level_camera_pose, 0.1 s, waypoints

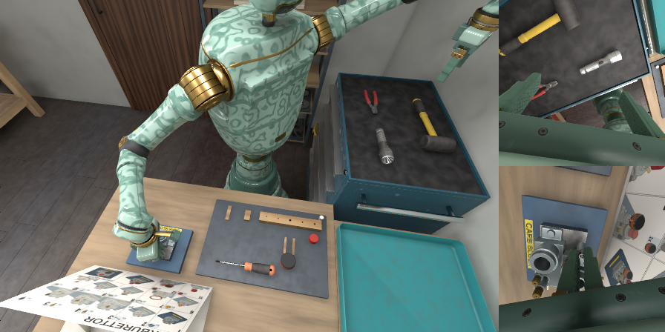R -285 758 237, 0 100 0, 22 0 -98, 8. L 595 390 649, 0 100 0, -75 0 -66, 110. Base. Camera 867, 0 80 60, 100 0 0
R429690309500600500522500402008 L649598412500600500425500434110 B500500500

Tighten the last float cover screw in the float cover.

R429689309499600500498500400000
